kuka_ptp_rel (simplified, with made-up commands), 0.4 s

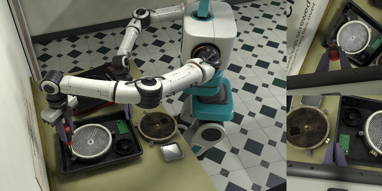R joints 84 -9 -103 72 -72 52 -42, 358 228 56, -21 45 -87, 91 42 1, 8. L joints 105 52 -104 54 -81 94 -23, 549 487 200, 0 0 -100, -41 -91 0, 27. Torso joints 363. Base. Camera 183 1137 1035, 9 -73 -68, -99 -12 0

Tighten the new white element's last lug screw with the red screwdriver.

R: GRIP(6.1)
L: PTP_REL {A1 0.13, A2 -0.16, A3 -0.39, A4 -0.30, A5 0.31, A6 -0.13, A7 -48.43}
L: GRIP(0.1)
